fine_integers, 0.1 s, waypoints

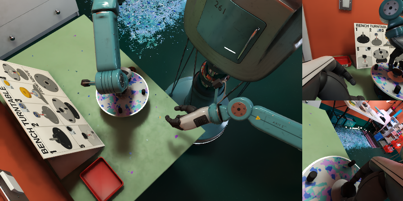R 449 -142 115, 9 6 -99, -88 -46 -11, 21, tips 16 22 125, 15 72 125, 6 44 74. L 390 59 152, 3 -71 -71, -100 -4 0, 17, tips 16 -25 124, 15 -70 126, 7 -44 74. Base. Camera 666 201 899, -31 -28 -91, -73 68 4
44871,-14234,11549,-26054,15764,-710,2070,1553,2222,12459,1497,7223,12520,601,4361,7383,38999,5853,15200,17944,-17333,7454,1686,1560,-2474,12428,1494,-6961,12577,668,-4358,7399,0,0,0

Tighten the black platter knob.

44930,-14293,11547,-27057,14006,-766,1565,1447,2548,12458,1497,6820,12520,582,4391,7333,39021,5818,15275,18032,-17273,7533,1596,1575,-2484,12429,1481,-6934,12575,664,-4342,7368,56,-15,-6
